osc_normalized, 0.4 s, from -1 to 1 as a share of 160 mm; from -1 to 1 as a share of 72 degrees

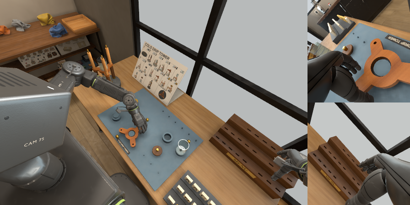R 519 -442 335, 0 0 -100, 100 0 0, 81, tips 13 -10 103, 18 89 104, 3 90 105, -11 90 102, -24 88 86. L 404 116 50, 0 1 -100, 22 97 0, 56, tips 12 -4 106, 17 -72 105, 3 -72 105, -10 -71 102, -23 -70 92. Base. Camera 141 -205 820, 48 39 -78, 66 -75 3

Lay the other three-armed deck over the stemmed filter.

[0.000, 0.000, 0.000, 0.000, 0.000, 0.000, -1.00, 0.000, 0.000, 0.000, 0.000, 0.000, 0.000, 0.000, 0.000, 0.000, 0.000, 0.000, 0.000, 0.000, 0.000, 0.000, 0.004, 0.002, -0.039, -0.001, -0.004, -0.001, -0.07, 0.001, -0.036, -0.002, 0.000, 0.020, 0.001, 0.000, 0.020, 0.000, 0.000, 0.012, 0.000, 0.000, 0.000, 0.000, 0.000, 0.000, 0.000]
